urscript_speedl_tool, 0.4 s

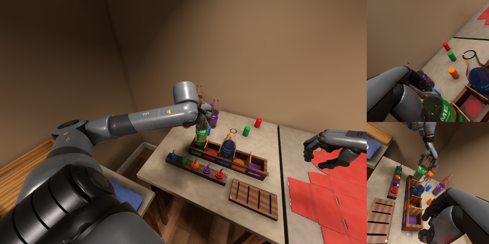R 395 358 248, -4 100 4, -61 -6 79, 16, tips 17 31 124, 25 64 125, 6 63 125, -13 40 67. L 86 411 477, 2 100 4, -61 5 -79, 47, tips 18 -15 124, 26 -77 125, 6 -78 125, -14 -43 56. Base. Head 38 40. Camera 601, 0 64 77, 100 0 0

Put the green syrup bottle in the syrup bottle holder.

speedl(in_tool([0.000, 0.000, 0.000, 0.00, 0.00, 0.00]), a=5) # right
rq_move(211) # right
set_thumb([0.000, 0.000, 0.000]) # right
set_index([0.000, 0.000, 0.000]) # right
set_middle([0.000, 0.000, 0.000]) # right
set_ring([0.000, 0.000, 0.000]) # right
speedl(in_tool([0.000, 0.005, 0.114, -0.02, -0.01, 0.00]), a=5) # left
rq_move(171) # left
set_thumb([0.000, 0.000, 0.000]) # left
set_index([0.000, 0.000, 0.000]) # left
set_middle([0.000, 0.000, 0.000]) # left
set_ring([0.000, 0.000, 0.000]) # left
set_base([0.000, 0.000, 0.000])
set_head([0.00, 0.00])
